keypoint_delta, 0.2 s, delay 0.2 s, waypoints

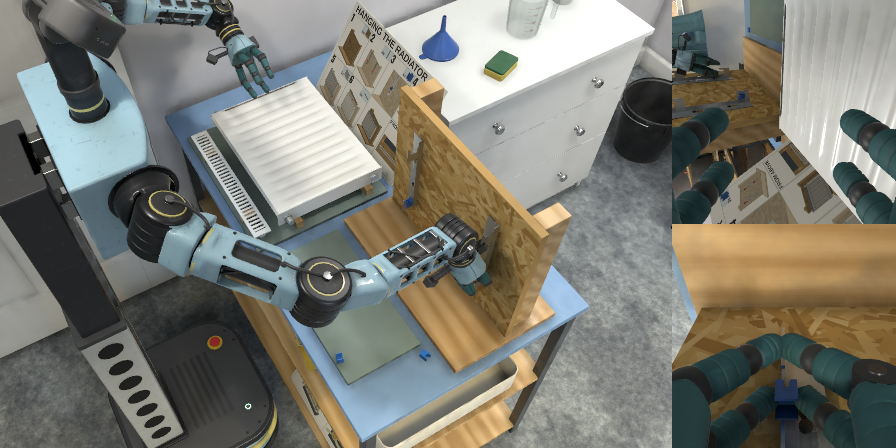R 260 1256 782, 28 95 17, -51 -1 86, 0, tips 19 -7 130, 19 4 130, -19 14 131, -19 -11 131. L -213 1194 1332, 51 44 -74, -25 90 36, 64, tips 19 40 131, 19 -40 131, -19 -40 131, -19 40 131. Base. Camera 1415, -2 80 60, 100 2 0

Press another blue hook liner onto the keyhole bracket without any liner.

R500515498t500508496i500486492m500483493r500516492 L500500500500504503500496498i500500500m500500500r500500500 B500500500
